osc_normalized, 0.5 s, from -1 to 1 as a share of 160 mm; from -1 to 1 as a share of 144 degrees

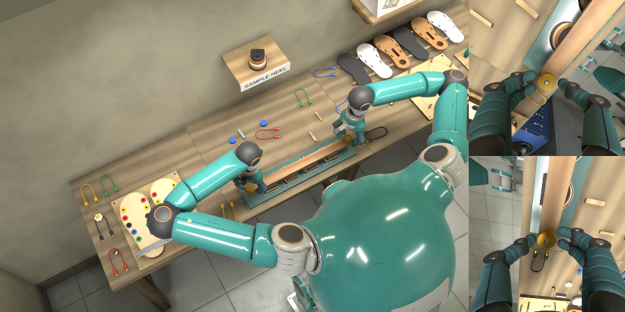R 361 -185 88, 0 0 -100, 97 23 0, 34, tips 0 -26 145, 12 25 146, -12 25 147. L 359 193 88, 1 0 -100, -84 -55 -1, 34, tips 0 26 145, 12 -25 147, -12 -24 146. Base. Camera -198 455 1475, 44 -17 -88, -46 -88 -6

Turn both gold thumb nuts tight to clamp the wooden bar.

[-0.001, 0.000, 0.003, 0.000, -0.001, 0.444, 0.46, 0.000, 0.000, 0.000, 0.000, 0.000, 0.000, 0.000, 0.000, 0.000, 0.001, 0.002, -0.001, -0.003, 0.001, 0.446, 0.46, 0.000, 0.000, 0.000, 0.000, 0.000, 0.000, 0.000, 0.000, 0.000, 0.000, 0.000, 0.000]
